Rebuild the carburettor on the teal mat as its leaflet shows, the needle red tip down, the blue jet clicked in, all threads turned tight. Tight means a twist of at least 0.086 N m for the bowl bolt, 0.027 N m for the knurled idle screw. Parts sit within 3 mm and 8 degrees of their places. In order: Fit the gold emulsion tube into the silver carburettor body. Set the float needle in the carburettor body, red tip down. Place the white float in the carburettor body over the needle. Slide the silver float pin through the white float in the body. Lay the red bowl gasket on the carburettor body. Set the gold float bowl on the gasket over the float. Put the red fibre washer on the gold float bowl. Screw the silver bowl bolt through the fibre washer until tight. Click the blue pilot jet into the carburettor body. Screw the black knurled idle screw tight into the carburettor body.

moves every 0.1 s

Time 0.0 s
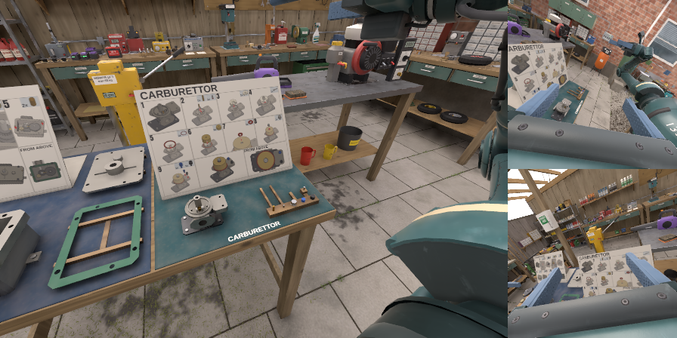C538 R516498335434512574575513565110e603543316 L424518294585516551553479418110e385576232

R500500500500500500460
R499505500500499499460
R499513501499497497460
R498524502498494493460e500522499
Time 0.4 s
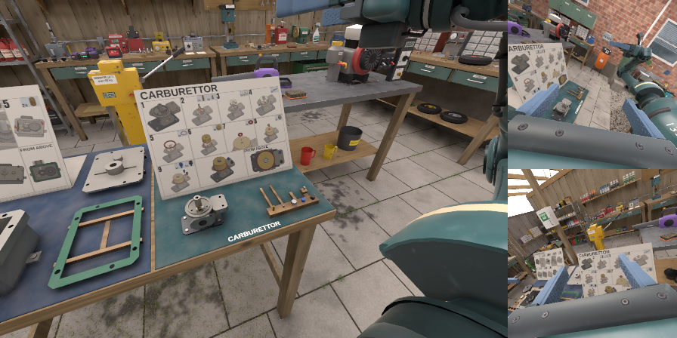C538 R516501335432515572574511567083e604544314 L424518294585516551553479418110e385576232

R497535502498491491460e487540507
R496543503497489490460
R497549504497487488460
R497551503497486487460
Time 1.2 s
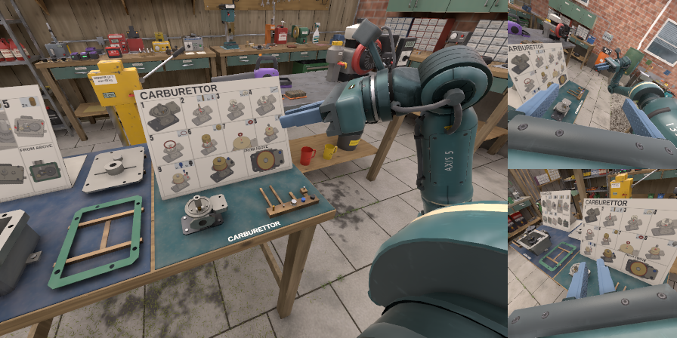C538 R514542338420543541544498590017e591583309 L424518294585516551553479418110e385576232

R498553503498484489500
R498552503498484490500
R498552502497483490500e497518481
R499552502497483490500e498514484
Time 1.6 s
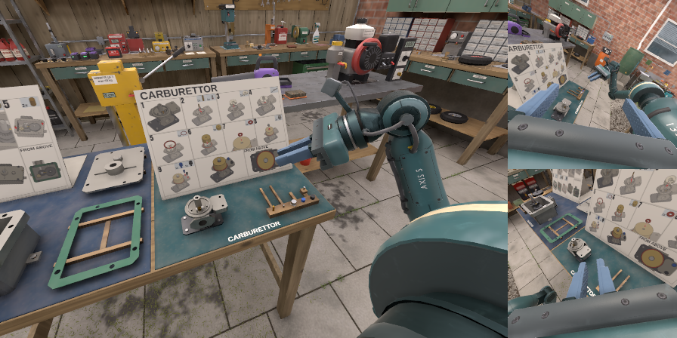C538 R513561339419555522524496597017e590593300 L424518294585516551553479418110e385576232

R499552502498483491500
R500551503498484492500
R500550503497484492500
R500544502498485493500
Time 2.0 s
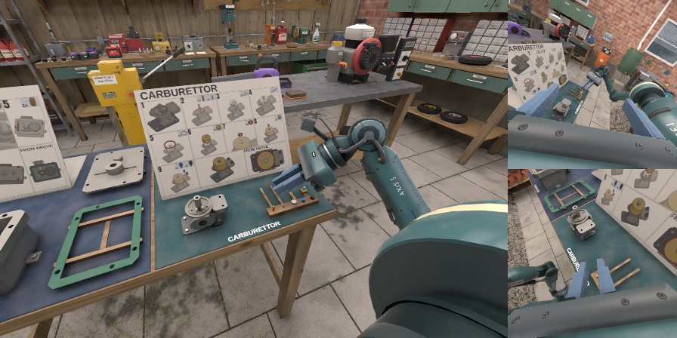C538 R512585340424565498497499600017e590596295 L424518294585516551553479418110e385576232

R500532501499489495500
R500520501499493497500
hold
R500502500
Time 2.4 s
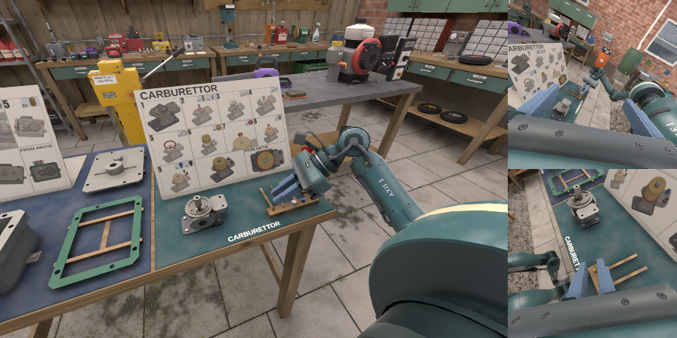C538 R512592340427568491488500599017e590596295 L424518294585516551553479418110e385576232

hold
hold
R499503500
R498508500e497505496
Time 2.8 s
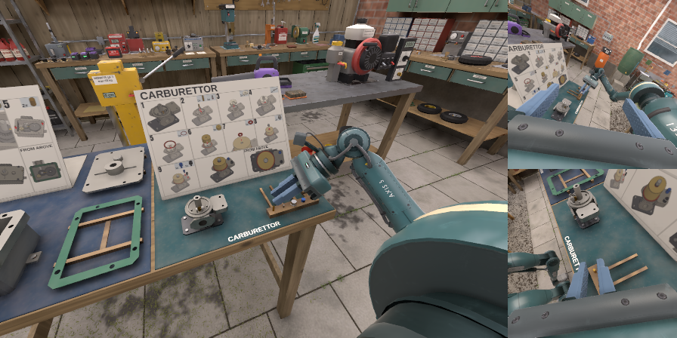C538 R512593340427568491488500599017e590596295 L424518294585516551553479418110e385576232

R497513499e496507494
R497515499
R497513499
R497509500
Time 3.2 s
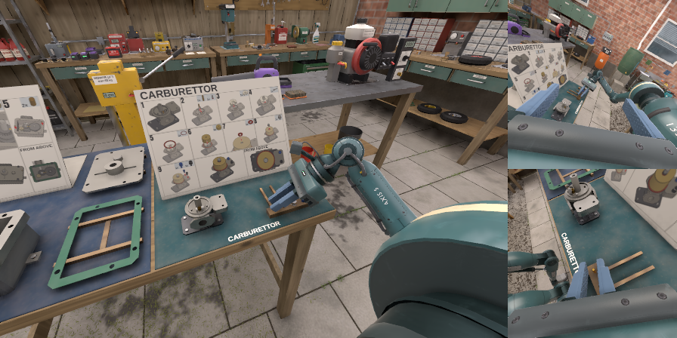C538 R511598340427568491488500599017e589598292 L424518294585516551553479418110e385576232

R498505500
hold
hold
R500500500501500499483
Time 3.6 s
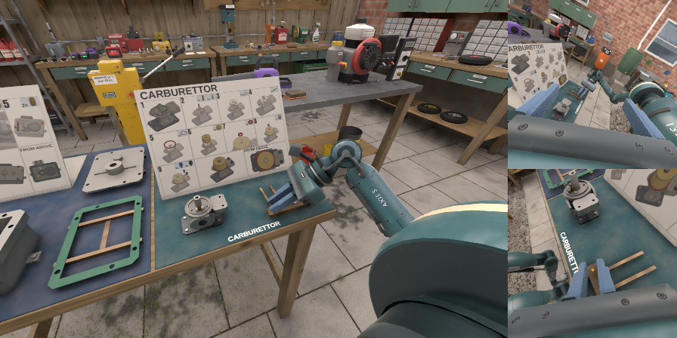C538 R511599340427568491488500599017e589599292 L424518294585516551553479418110e385576232

hold
R500500500500500500500
hold
hold
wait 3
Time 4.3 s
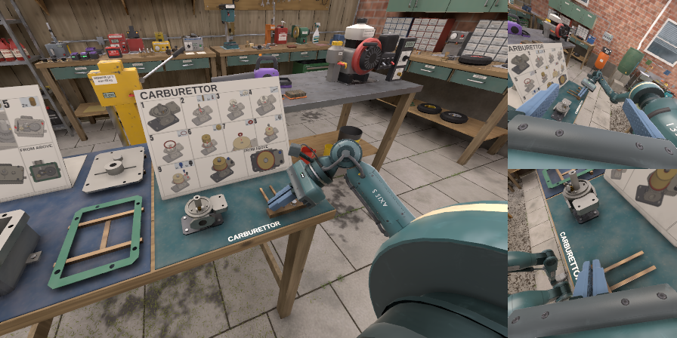C538 R511599340427568491488500599004e589599292 L424518294585516551553479418110e385576232

R500495500
R499490500
R492481499500499500500
R483474498500497500500
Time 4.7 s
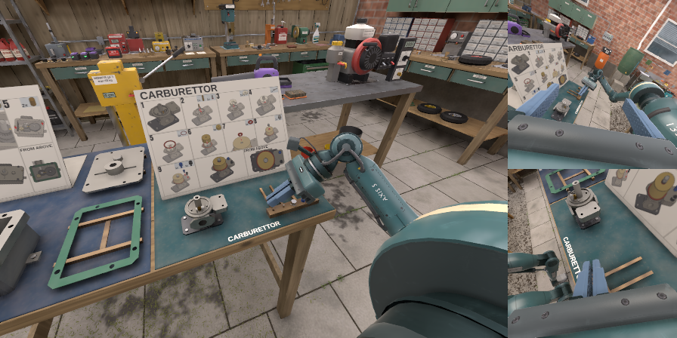C538 R508594339427568491487500599004e589597295 L424518295585516551553479418110e385576232

R470470496500495500500e480491533
R460470495500493500500e470491538
R453472494500492500500e462491538
R451475494500492500500e457490535
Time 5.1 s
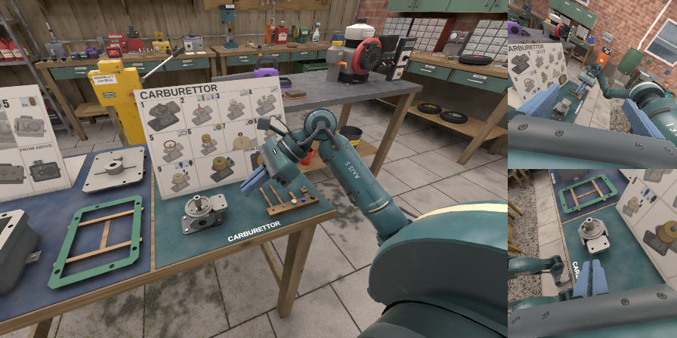C538 R494583337429569484478500598004e577593310 L424518295585516551553479418110e385576232

R450478494500492500500e454490530
R450481494500492501500
R449486494500492501500
R452493494500493501500
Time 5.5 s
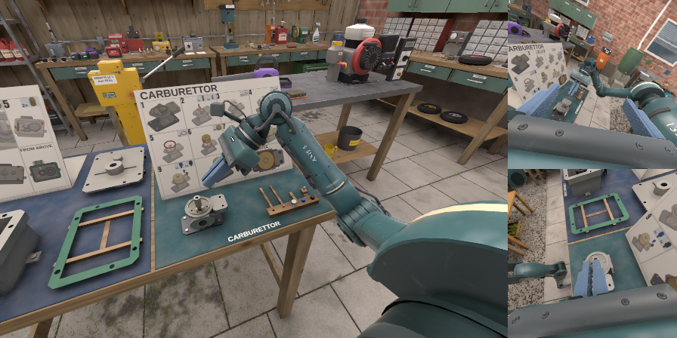C538 R473575335432569475466500594004e558589321 L424518295585516551553479418110e385576232

R469502496
R487509498500499501500
R499508500
hold
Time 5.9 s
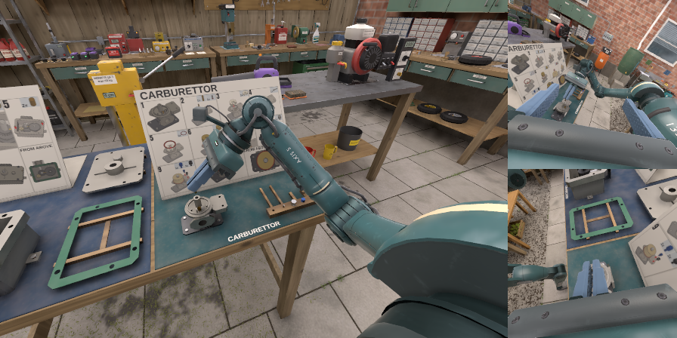C538 R465577333432568473463500593004e552589321 L424518294585516551553479418110e385576232

hold
hold
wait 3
R500504499
R500508498500499499500
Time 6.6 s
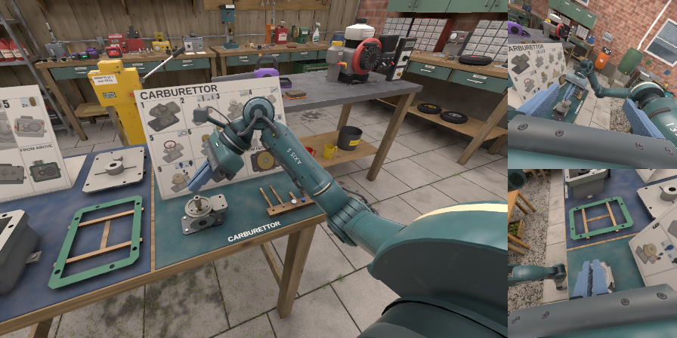C538 R465578333432568473463500593004e552589321 L424518294585516551553479418110e385576232

R499507498
R500504499
R500505500
R500507500
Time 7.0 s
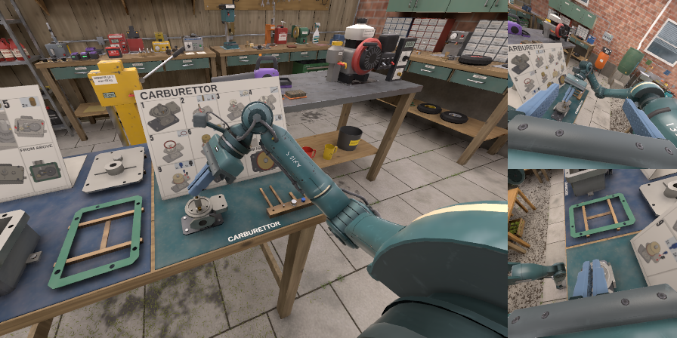C538 R465580333433569472462500593004e553590320 L424518295585516551553479418110e385576232

R500508500
R500507500
hold
hold
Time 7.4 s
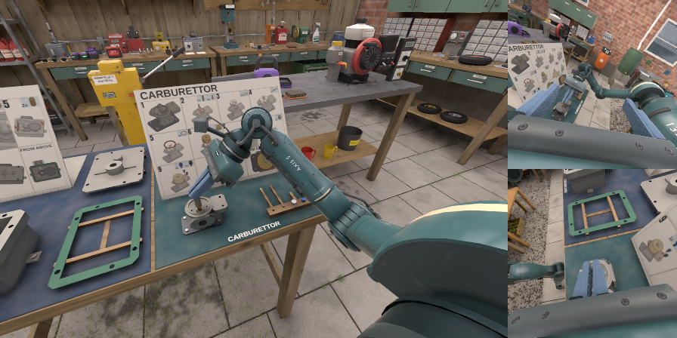C538 R464583333433569472462500593004e554591319 L424518294585516551553479418110e385576232

hold
R500500500500500500511
hold
hold
hold
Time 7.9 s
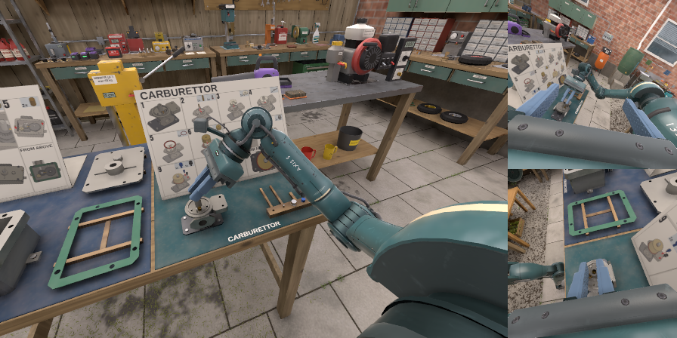C538 R464583333433569472462500593015e554591319 L424518294585516551553479418110e385576232

hold
hold
hold
R502496501e498501500
R505491502499501499500
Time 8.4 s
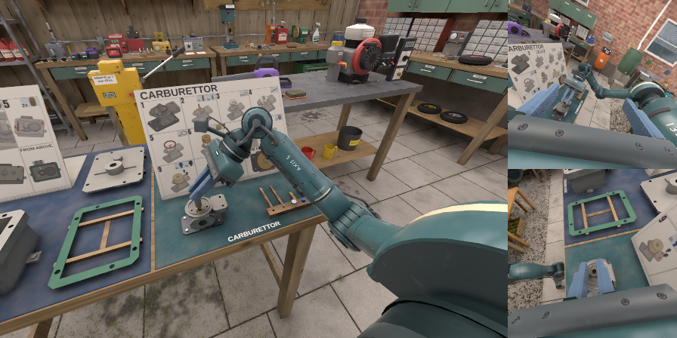C538 R465582333433569472462500593015e553591319 L424518294585516551553479418110e385576232

R513490503496506495500
R521494504492512489500e515486509
R529502505487519483500e527479511
R535509505483525478500e533475511
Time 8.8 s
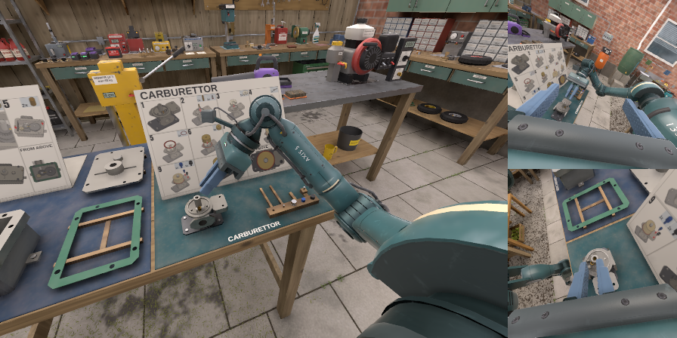C538 R473580334439575475479515597015e559586323 L424518295585516551553479418110e385576232

R538512505483528476500e535473509
R538513505484530476500e534470508
R537513505486531477500e531472505
R537512505488532477500e528472503
